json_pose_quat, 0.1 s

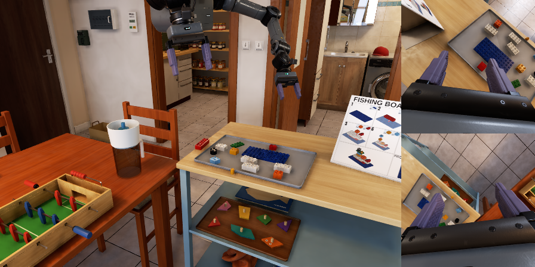R 343 -528 451, 28 -13 -95, -62 -78 -8, 94. L 508 80 240, 42 -61 -67, -82 -57 0, 70. Base. Camera 776 -1255 591, -45 81 -38, 88 48 -2
{"right": {"position": [0.343, -0.528, 0.451], "rotation": [0.014, 0.930, -0.333, 0.154], "gripper": 0.094}, "left": {"position": [0.508, 0.080, 0.240], "rotation": [0.189, 0.809, -0.424, 0.361], "gripper": 0.070}, "base": [0.000, 0.000, 0.000]}

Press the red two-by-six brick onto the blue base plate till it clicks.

{"right": {"position": [0.343, -0.529, 0.452]}, "left": {"position": [0.508, 0.079, 0.240]}, "base": [-0.014, -0.057, 0.000]}
